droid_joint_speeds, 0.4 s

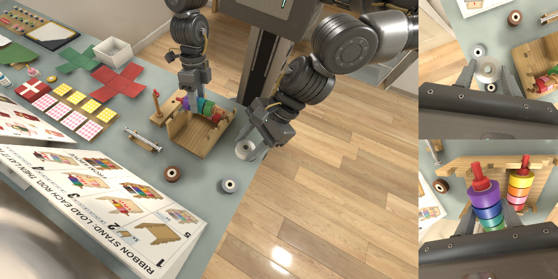R joints 102 5 -100 90 -66 2 72, 558 36 950, 19 25 -95, -94 -22 -25, 48. L joints 111 40 -111 101 -57 0 -57, 624 239 982, 39 -22 -89, -50 -86 -1, 47. Torso joints 687. Camera 903 304 1437, -45 -29 -84, -58 81 3

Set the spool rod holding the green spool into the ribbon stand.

[-0.10, -0.20, -0.05, -0.30, -0.10, 0.04, 0.23, 0.66, 0.00, 0.00, 0.00, 0.00, 0.00, 0.00, 0.00, 0.65, 0.000]
